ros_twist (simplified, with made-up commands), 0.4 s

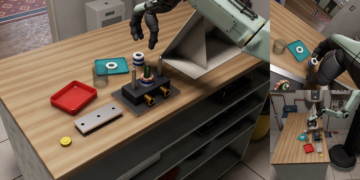R 672 -31 169, 1 0 -100, 94 -35 1, 52, tips 19 21 149, 31 92 150, 8 92 150, -13 48 79. Camera 208 685 628, 45 -64 -62, -81 -58 2

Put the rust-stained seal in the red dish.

twist: {linear: {x: -0.114, y: 0.123, z: 0.021}, angular: {x: 0.00, y: 0.01, z: 0.19}}
gripper: {position: 0.052}
thumb: {thumb_x: 0.000, thumb_y: 0.000, thumb_z: 0.000}
index: {index_x: 0.000, index_y: 0.000, index_z: 0.000}
middle: {middle_x: 0.000, middle_y: 0.000, middle_z: 0.000}
ring: {ring_x: 0.000, ring_y: 0.000, ring_z: 0.000}
